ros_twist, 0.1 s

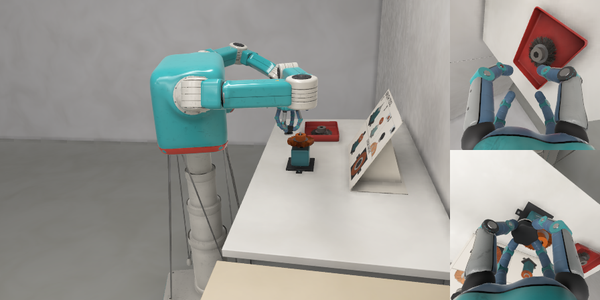R 360 -19 192, -1 1 -100, 51 86 1, 35, tips 0 -24 123, 24 0 123, 0 24 123, -24 0 123. L 510 362 166, 65 13 -75, -29 -86 -41, 54, tips 0 34 123, 33 0 123, 0 -34 123, -34 0 123. Base. Camera 144 -1443 709, -2 92 -38, 100 -1 -8

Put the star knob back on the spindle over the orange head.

right_twist: {linear: {x: 0.152, y: 0.155, z: 0.007}, angular: {x: 0.00, y: -0.01, z: 0.22}}
right_gripper: {position: 0.020}
right_thumb: {thumb_x: 0.000, thumb_y: 0.030, thumb_z: -0.028}
right_index: {index_x: -0.027, index_y: 0.000, index_z: -0.035}
right_middle: {middle_x: 0.000, middle_y: -0.031, middle_z: -0.038}
right_ring: {ring_x: 0.025, ring_y: 0.000, ring_z: -0.035}
left_twist: {linear: {x: 0.000, y: 0.000, z: 0.000}, angular: {x: 0.00, y: 0.00, z: 0.00}}
left_gripper: {position: 0.054}
left_thumb: {thumb_x: 0.000, thumb_y: 0.000, thumb_z: 0.000}
left_index: {index_x: 0.000, index_y: 0.000, index_z: 0.000}
left_middle: {middle_x: 0.000, middle_y: 0.000, middle_z: 0.000}
left_ring: {ring_x: 0.000, ring_y: 0.000, ring_z: 0.000}
cmd_vel: {linear: {x: 0.000, y: 0.000}, angular: {z: 0.00}}
